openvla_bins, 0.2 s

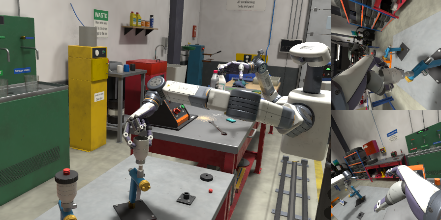R 339 -188 1633, -48 58 -66, -87 -43 25, 96, tips 15 -12 123, 21 106 124, 4 106 125, -13 107 122, -28 104 102. L -83 114 1064, 21 93 -30, 89 -6 45, 45, tips 15 -17 124, 24 -77 125, 7 -77 125, -10 -42 56, -22 -41 51. Base. Camera 654, 5 -97 -24

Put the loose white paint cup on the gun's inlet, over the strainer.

128 128 128 128 128 128 255 128 128 128 128 128 128 128 128 128 128 128 128 128 128 128 128 131 128 130 128 129 79 128 128 128 128 128 128 128 128 128 128 128 128 128 128 128 128 128 128
